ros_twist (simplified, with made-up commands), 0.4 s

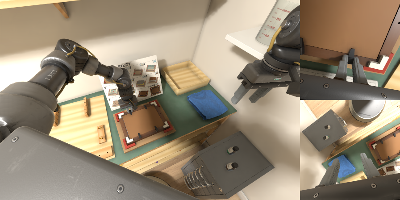R 449 -171 462, 0 0 -100, -42 91 0, 50. L 511 312 57, 0 1 -100, -68 73 1, 13. Base. Head 20 52. Camera 120 25 768, 58 21 -79, 34 -94 0

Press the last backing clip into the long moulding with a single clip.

right_twist: {linear: {x: 0.000, y: 0.000, z: 0.000}, angular: {x: 0.00, y: 0.00, z: 0.00}}
right_gripper: {position: 0.050}
left_twist: {linear: {x: -0.001, y: 0.000, z: 0.000}, angular: {x: 0.00, y: 0.00, z: 0.00}}
left_gripper: {position: 0.028}
cmd_vel: {linear: {x: 0.000, y: 0.000}, angular: {z: 0.000}}
head: {pan: 0.00, tilt: 0.00}
